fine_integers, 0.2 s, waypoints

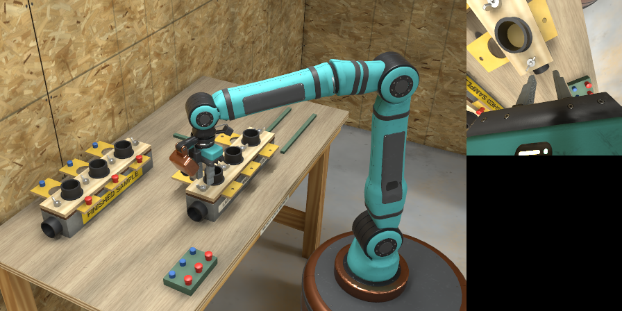R 535 346 164, 0 0 -100, -95 30 0, 34. Base. Camera -120 1549 1157, 35 -75 -56, -91 -42 -1
53456,34608,16366,-18555,25338,-58,3434,0,0,0

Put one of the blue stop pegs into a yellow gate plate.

51563,45851,15366,-18407,25504,113,3434,5,-57,0
